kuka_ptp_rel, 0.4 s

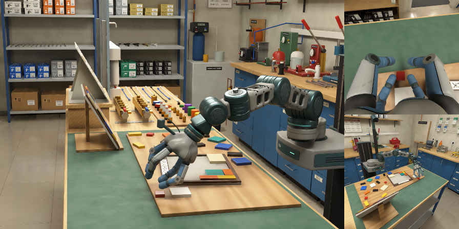R joints -52 16 64 40 36 39 149, 776 375 74, 63 -11 -77, -66 -60 -45, 51, tips 0 -35 157, 34 0 157, 0 35 158, -34 0 157. Torso joints 577. Base. Camera 1061 1698 563, -24 -95 -22, -97 24 1

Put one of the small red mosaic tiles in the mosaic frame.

PTP_REL {A1 0.97, A2 -1.48, A3 1.50, A4 -1.91, A5 0.88, A6 0.31, A7 -0.35}
GRIP(52.7)
